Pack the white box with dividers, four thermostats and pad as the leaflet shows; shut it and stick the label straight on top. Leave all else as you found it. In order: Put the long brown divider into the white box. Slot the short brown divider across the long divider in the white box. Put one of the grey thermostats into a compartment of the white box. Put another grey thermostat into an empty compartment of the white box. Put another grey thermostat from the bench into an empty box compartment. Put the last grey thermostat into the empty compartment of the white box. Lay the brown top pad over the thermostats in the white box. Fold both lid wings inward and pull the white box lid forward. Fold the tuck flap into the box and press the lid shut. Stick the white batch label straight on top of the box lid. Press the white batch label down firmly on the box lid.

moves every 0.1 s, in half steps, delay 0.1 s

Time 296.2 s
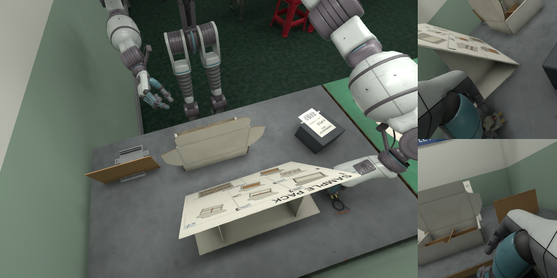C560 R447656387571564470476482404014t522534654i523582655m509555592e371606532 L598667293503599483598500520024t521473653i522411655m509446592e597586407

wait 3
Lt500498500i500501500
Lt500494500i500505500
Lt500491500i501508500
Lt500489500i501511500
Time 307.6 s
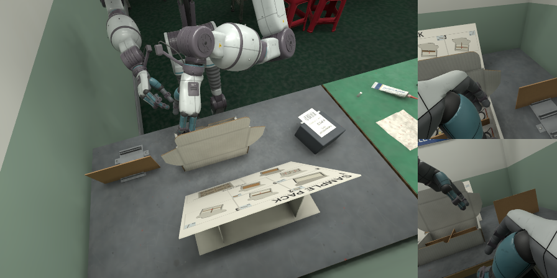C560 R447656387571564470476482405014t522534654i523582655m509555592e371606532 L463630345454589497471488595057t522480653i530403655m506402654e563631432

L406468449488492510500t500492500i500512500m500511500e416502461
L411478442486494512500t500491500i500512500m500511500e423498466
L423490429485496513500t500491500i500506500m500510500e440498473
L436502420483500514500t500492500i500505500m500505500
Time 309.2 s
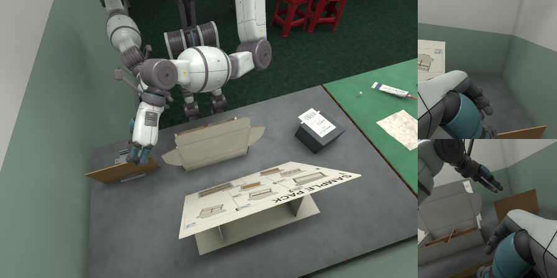C560 R447656387571564470476482405014t522534654i523582655m509555592e371606532 L434628315439576479469501595022t521463653i530421655m506421654e542629421

L462520493503498500500
L454528492e461500492
L451534492502498499500e476488478
L458540491500498500500e501478467
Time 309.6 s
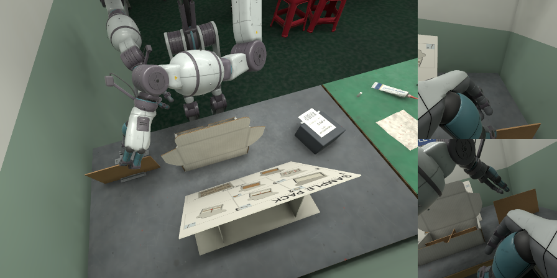C560 R447656388571564470476482404014t522534654i523582655m509555592e371606532 L425633314439577480468500595022t521463653i530421655m506421654e536629419

L468538493500498500500e511472464
L478540496e509480477
L482534497e498492491
L485526497e496498495
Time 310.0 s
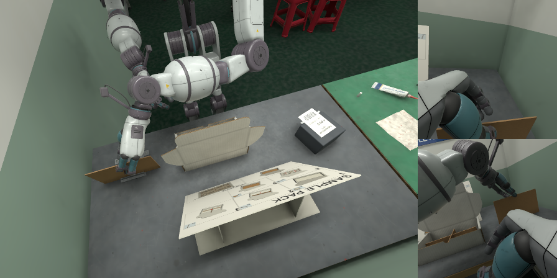C560 R447656387571564470476482405014t522534654i523582655m509555592e371606532 L420641312440577479467500595022t521463653i530421655m506421654e537625414

L489518499e501496492
L496508498e506492489
Le505494493
hold
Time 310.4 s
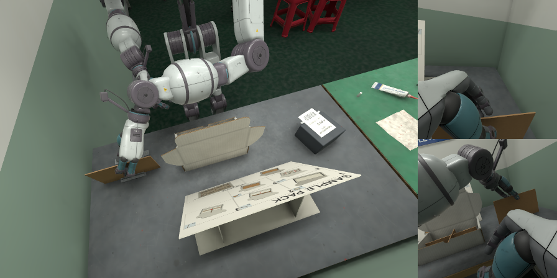C560 R447656387571564470476482405014t522534654i523582655m509555592e371606532 L418643312440577479467500595022t521463653i530421655m506421654e537624413

hold
hold
Lt500499500i500503500m500501500
Lt500496500i500506500m500505500
L500500500i500506500
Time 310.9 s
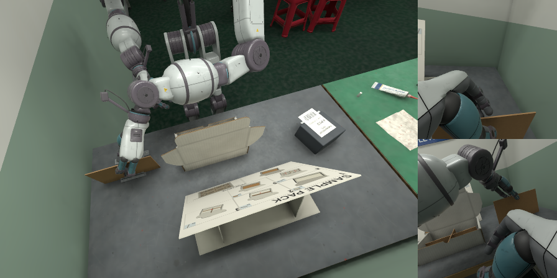C560 R447656387571564470476482404014t522534654i523582655m509555592e371606532 L418643312440577479467500595019t521462653i530423655m506422654e537624413

Lt500496500i500506499m500505500
Lt500496500i500506499m500505500
Lt500496500i500506500m500505500
Lt500496500m500505500
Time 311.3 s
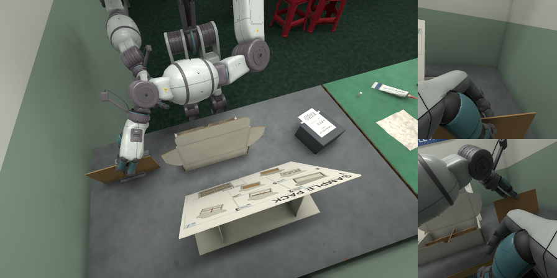C560 R447656387571564470476482404014t522534654i523582655m509555592e371606532 L418643312440577479467500595007t521457653i530431654m506429654e537624413

Lt500496500i500504500m500505500
Lt500496500i500504500m500505500
Lt500496500m500504500
Lt500497499i500503499m500500499
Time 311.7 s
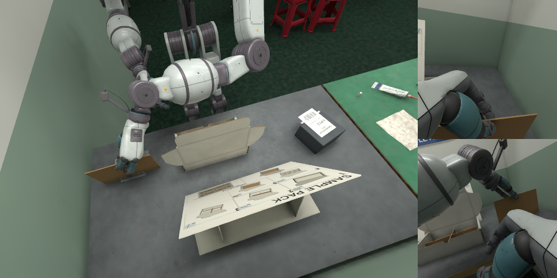C560 R447656387571564470476482404014t522534654i523582655m509555592e371606532 L418643312440577479467500595001t522455654i530434655m506433655e537624413

Lt501492497i500505497m500501498
Lt501486495i500508496m501503497
hold
Li499509497m500505499
hold
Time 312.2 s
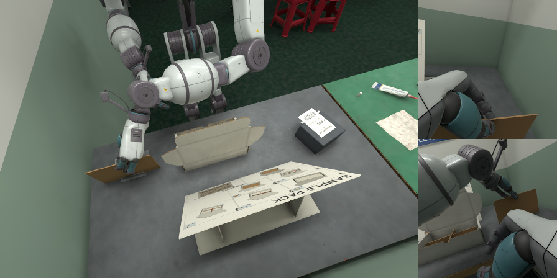C560 R447656387571564470476482404014t522534654i523582655m509555592e371606532 L418643312440577479467500595000t522453653i530435654m506433654e537624413

hold
hold
L500492500
L500484500
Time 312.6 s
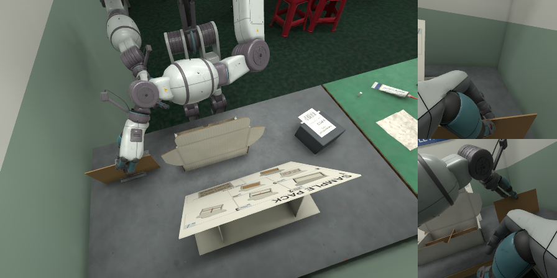C560 R447656387571564470476482404014t522534654i523582655m509555592e371606532 L418643312440577479467500595000t521453653i529435654m505434655e537624413

L500468497
L502456499e503486485
L507444502496500498500e511486485
L518442511492500497500e522490492
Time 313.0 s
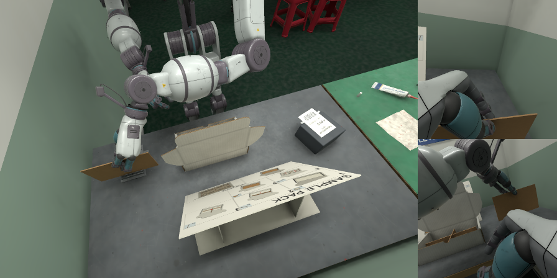C560 R447656387571564470476482405014t522534654i523582655m509555592e371606532 L419635312440577479467501595000t521453653i529435655m505434655e538622410

L535452528485500495500e539504508
L552460542478500493500e559512526
L571476558471500491500e579522548
L583484566464500489500e593524565
